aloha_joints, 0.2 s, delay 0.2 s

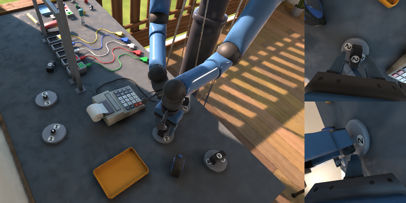R joints -24 -5 90 35 -38 -135, 485 50 896, 53 62 -57, -36 -45 -82, 0. L joints -23 21 77 0 -98 -167, 528 26 920, 0 0 -100, -17 -99 0, 54. Torso joints 793. Base. Camera 1015 114 1678, -60 -19 -78, -41 91 9
[-0.397, 0.375, 1.341, 0.002, -1.713, -2.918, 0.57, -0.418, -0.095, 1.567, 0.610, -0.656, -2.357, 0.00, 0.793, 0.000, 0.000, 0.000]

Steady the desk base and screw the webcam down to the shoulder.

[-0.393, 0.397, 1.376, 0.002, -1.777, -2.486, 0.57, -0.419, -0.080, 1.532, 0.609, -0.664, -2.357, 0.00, 0.792, 0.000, 0.000, 0.000]
